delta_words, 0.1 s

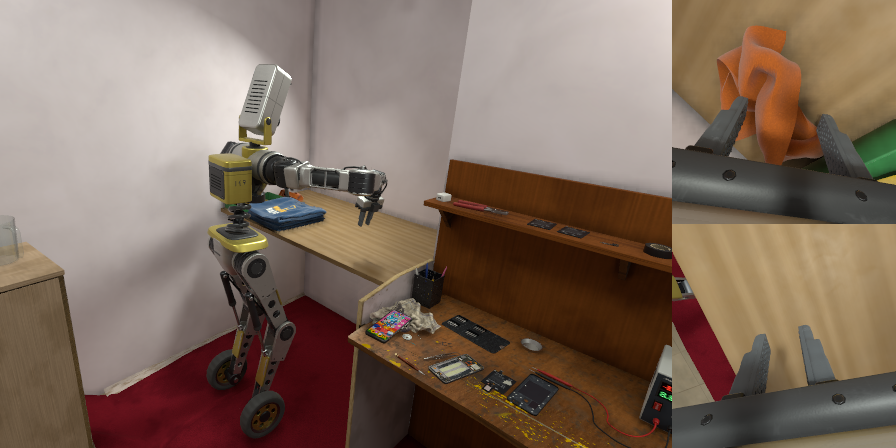R 151 523 1589, -15 97 21, 81 0 59, 30. L -245 607 2351, 8 94 34, -23 35 -91, 69. Base. Camera 1492, 2 32 95, 100 -6 0

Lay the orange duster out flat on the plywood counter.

R right 0 L right 1 down 18 away 6 tipaway 0 close 3 B500500500
